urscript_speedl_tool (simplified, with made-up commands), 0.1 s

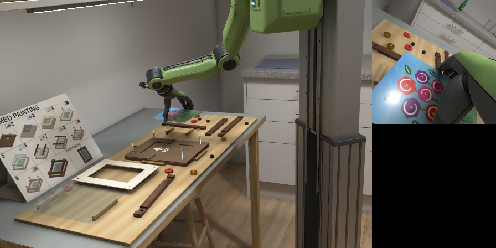R -77 516 1777, 5 99 10, 64 -11 76, 96, tips 15 -23 117, 21 114 120, 4 114 121, -13 114 118. Base. Camera 648, -2 30 95, 100 7 0

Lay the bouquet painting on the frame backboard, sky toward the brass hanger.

speedl(in_tool([-0.006, -0.004, -0.006, -0.01, 0.01, 0.04]), a=5)
rq_move(0)
set_thumb([0.000, 0.000, 0.000])
set_index([0.000, 0.000, 0.000])
set_middle([0.000, 0.000, 0.000])
set_ring([0.000, 0.000, 0.000])
set_base([0.000, 0.000, 0.00])
